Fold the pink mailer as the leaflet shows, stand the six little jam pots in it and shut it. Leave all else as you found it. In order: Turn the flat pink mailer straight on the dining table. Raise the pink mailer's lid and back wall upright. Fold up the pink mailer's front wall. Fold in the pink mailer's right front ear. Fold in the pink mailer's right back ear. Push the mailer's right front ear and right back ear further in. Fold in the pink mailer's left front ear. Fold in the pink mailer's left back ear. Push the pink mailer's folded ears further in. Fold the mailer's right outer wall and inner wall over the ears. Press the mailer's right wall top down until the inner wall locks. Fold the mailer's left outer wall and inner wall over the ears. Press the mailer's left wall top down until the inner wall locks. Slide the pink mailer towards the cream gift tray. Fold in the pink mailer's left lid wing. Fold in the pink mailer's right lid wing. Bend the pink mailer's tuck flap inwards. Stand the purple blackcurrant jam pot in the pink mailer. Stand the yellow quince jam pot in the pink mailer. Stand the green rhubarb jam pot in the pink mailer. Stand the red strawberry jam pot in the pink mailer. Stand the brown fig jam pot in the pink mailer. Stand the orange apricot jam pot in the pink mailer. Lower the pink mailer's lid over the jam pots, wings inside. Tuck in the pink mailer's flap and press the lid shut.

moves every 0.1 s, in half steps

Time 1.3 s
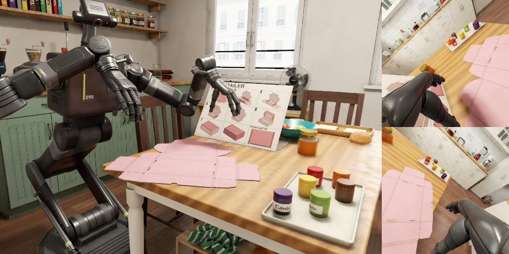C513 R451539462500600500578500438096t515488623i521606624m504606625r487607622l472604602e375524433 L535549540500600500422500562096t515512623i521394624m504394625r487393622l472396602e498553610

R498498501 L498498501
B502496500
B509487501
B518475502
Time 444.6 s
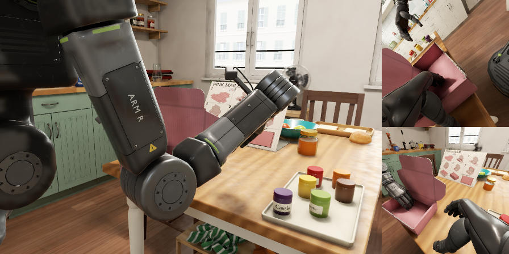C513 R524552426446582519533500595073t515503624i521590625m504590625r488593622l473593608e488546351 L460585474504600506417500556096t516512623i521394624m504394625r487393622l472396602e393475486

Rt500502500m500499500l500498501
hold
Rt500499500l500499500
Lm499499501
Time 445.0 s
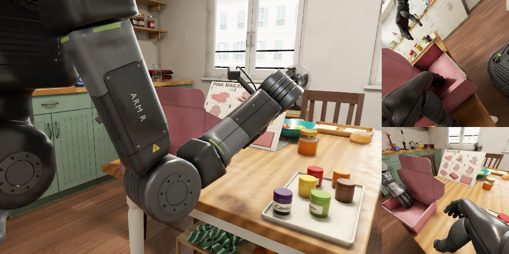C513 R525551425446582519533500595070t515505624i521589625m504590625r488590621l473591609e490546350 L460585474504600506417500556096t516512623i521394624m504394625r487393622l472396602e393475486

R500498500l500501500
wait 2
Lm500499500
R498498499
R496496501502498499500
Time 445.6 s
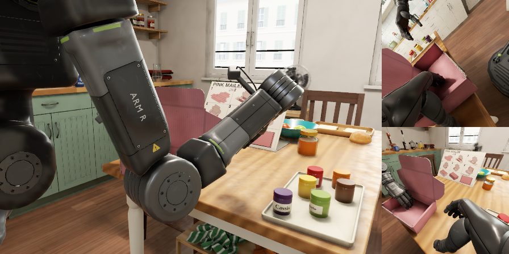C513 R525551425446582519533500595070t515504624i521589625m504590625r488590621l472591608e490545350 L460584474504600506417500556096t516512623i521394624m504394626r487393622l472396602e393475486

R491494504505494497500
R486490506507488496500e508498494
R482488511511482497500e513496491
R478486512514478496500e515496490
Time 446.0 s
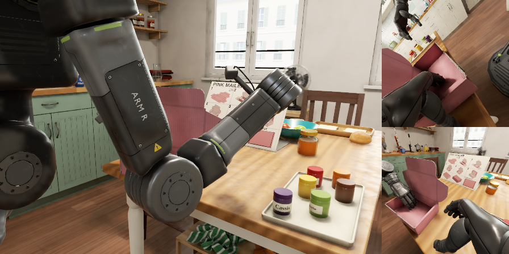C513 R522550427446582519526495596070t515504624i521589625m504590625r488590621l472591608e491545349 L460584474504600506417500556096t516512623i521394624m504393626r487393622l472396602e393475486

R471482512518474495500e513496491
R467480513521472494500e514496487
R460478515524468495500e517494486
R456476514526464495500e521494485
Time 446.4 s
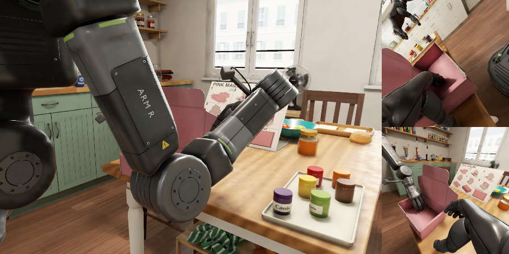C513 R516547430446582519507481598070t515504624i521589625m504590625r488590621l472591608e494544347 L460584474504600506417500556096t516512623i521394624m504393625r487393622l472396602e393475486

R452474513530462496500e521492485
R449472510534462497500e522492481 Lm500500499
R444472506535462500500e523490480
R443470502537462502500e525490478
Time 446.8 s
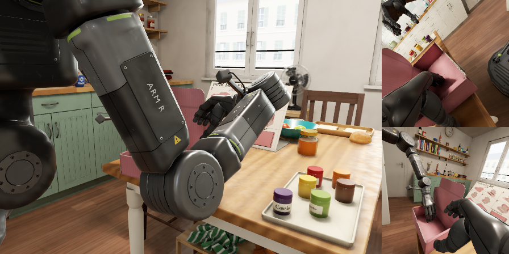C513 R506542432443579523482461590070t515504624i521589625m504590625r488590621l472591608e498543344 L460585474504600506417500556096t516512623i521394624m504393625r487393622l472396602e393475486

R442468498538462505500e528488477
R443468496541464508500e528486477
R444468492542468512500e528486475 Lm500500501
R449466489541472518500e529484473
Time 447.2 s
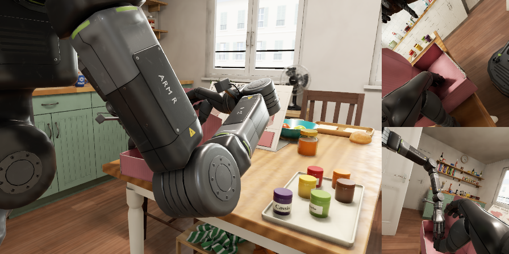C513 R495535432434570528464438570070t515504624i521589625m504589625r488590621l472591608e504540339 L460585474504600506417500556096t516512623i521394624m504393625r487393622l472396602e393475486

R456468485539476522500e531482472
R463468485539482524500e531480472
R471470485536490527500e530478469
R481472486531496530500e530476469
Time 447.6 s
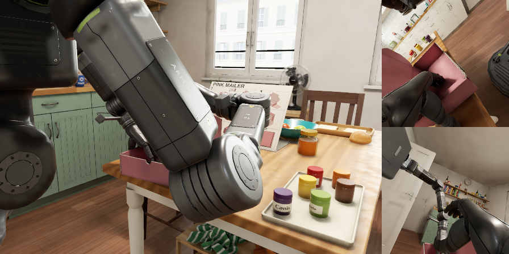C513 R487529430421551534467418547070t515504624i521589625m504589625r488590621l472591608e510536334 L460584474504600506417500556096t515512623i521394624m504393625r487393622l472396602e393475486

R495476490526504533500e530474469
R506482493521512533500e530474469
R519490499518520532500e530472469
R532500505512528531500e527472471
